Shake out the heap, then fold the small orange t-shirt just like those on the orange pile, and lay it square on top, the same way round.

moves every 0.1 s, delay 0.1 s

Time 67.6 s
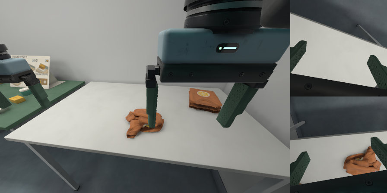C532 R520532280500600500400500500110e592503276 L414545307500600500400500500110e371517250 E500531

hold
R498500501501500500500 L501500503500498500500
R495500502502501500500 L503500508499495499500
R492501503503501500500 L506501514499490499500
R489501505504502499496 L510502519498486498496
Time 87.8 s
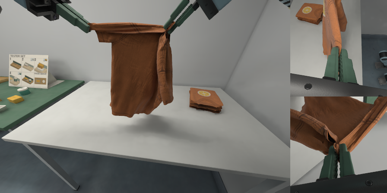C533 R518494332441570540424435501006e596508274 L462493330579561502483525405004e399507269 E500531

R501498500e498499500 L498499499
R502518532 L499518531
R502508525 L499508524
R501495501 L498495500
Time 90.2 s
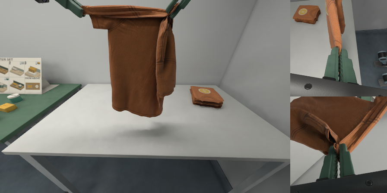C532 R518488332441569542424436500006e595504277 L462488330579561503483527405004e404504272 E500531

B500519491
B500513494
B500507496
hold
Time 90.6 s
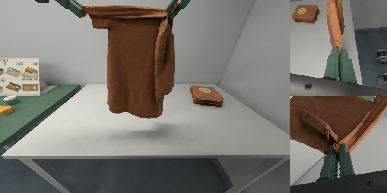C532 R518488332441569542424436500006e594504276 L462488330579561503483527405004e403504273 E500531

hold
hold
hold
hold
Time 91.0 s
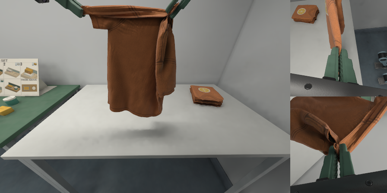C532 R518488332441569542424435500006e594504276 L462488330579562503483527405004e402504273 E500531

hold
hold
R500500500500500500500 L500500500500500500500
hold
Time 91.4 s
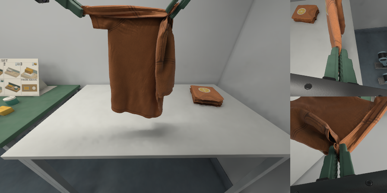C532 R518488332441569542424435500006e594504276 L462488330579562503483527405004e403504273 E500531

hold
hold
hold
hold
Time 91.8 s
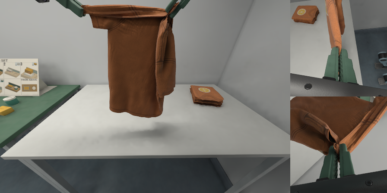C532 R518488332441569541424435499006e594504276 L463488330579561503483527405004e403504273 E500531

hold
hold
hold
hold
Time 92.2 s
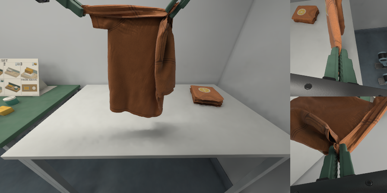C532 R518488332441569541424435499006e594504276 L463488330579561503483527405004e403504273 E500531

hold
hold
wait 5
L496500500500500500513
L493498500500500500530
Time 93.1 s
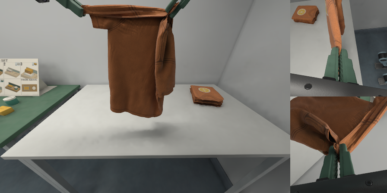C532 R518488332441569541424435499006e594504276 L463488330579561503483527405007e403504273 E500531

L494498500
L497499500500500501522
hold
hold
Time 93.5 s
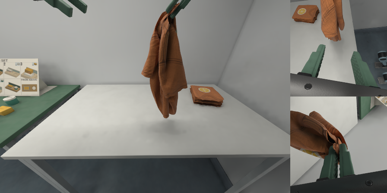C532 R518488332441569542424435500006e594504276 L460487330579562503483527405051e402504272 E500531

L499501501
L500501501499500499505
L501501500497499496500
L503501500495498493505
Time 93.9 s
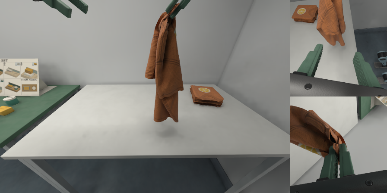C532 R518488332441569542424436500006e594504276 L460487330579561503483526405056e403504273 E500531

L504504500493497491500
L507508500493497491505
L509511500493497491500
L510513500493497491505
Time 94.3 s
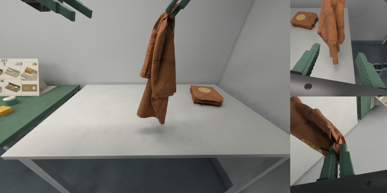C532 R518488332441569542424436500006e594504276 L463489330586550501490519402066e398509273 E500531

L512516500493498491500
L514518501493498491505
L516521501493497491500
L516523502494497491505
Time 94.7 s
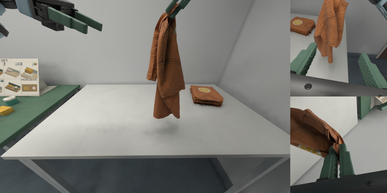C532 R518488332441569542424436500006e594504276 L468497330592538500496509400076e392518273 E500531

L518525501494498491500
L519525501494498492500e492519500
L512515501496498495500
L504505500
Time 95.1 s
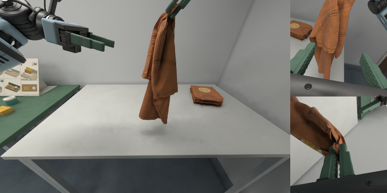C532 R518488332441569542424436500006e594504276 L476507330596527500500500400081e387527273 E500531

hold
hold
hold
hold
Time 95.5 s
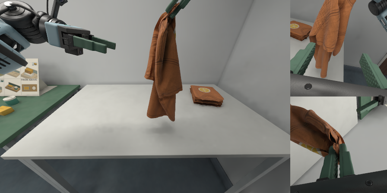C532 R518488332441569542424436500006e594504276 L476507330597526501501500400081e386528273 E500531

hold
hold
hold
hold
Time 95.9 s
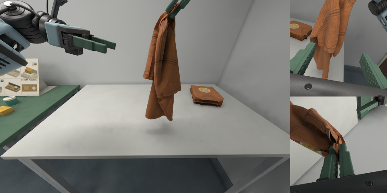C532 R518488332441569542424436500006e594504276 L476507330597526501501500400081e386528273 E500531

hold
hold
hold
hold
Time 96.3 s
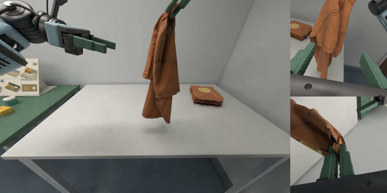C532 R518488332441569542424436500006e594504276 L476507330597526501501500400081e387528273 E500531

hold
hold
hold
hold
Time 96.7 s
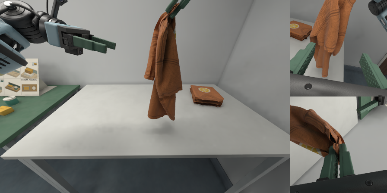C532 R518488332441569542424436500006e594504276 L476507330597526501501500400081e387528273 E500531

hold
hold
hold
hold
